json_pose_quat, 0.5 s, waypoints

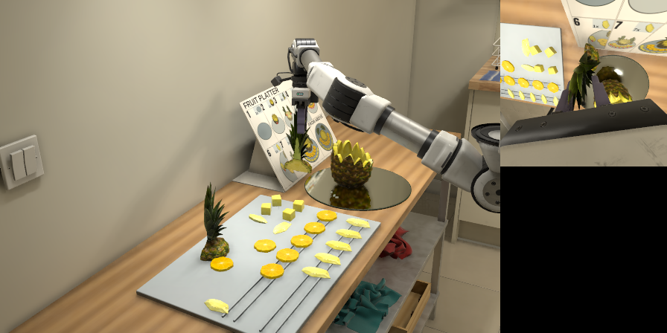R 803 -214 197, -4 15 -99, 30 -94 -15, 30. Base. Camera 128 1129 718, 50 -78 -39, -85 -52 -4
{"arm": {"position": [0.803, -0.214, 0.197], "rotation": [0.077, -0.985, -0.154, 0.008], "gripper": 0.030}, "base": [0.000, 0.000, 0.000]}

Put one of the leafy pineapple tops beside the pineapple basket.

{"arm": {"position": [0.777, -0.335, 0.183], "rotation": [0.066, -0.889, -0.452, 0.030], "gripper": 0.027}}
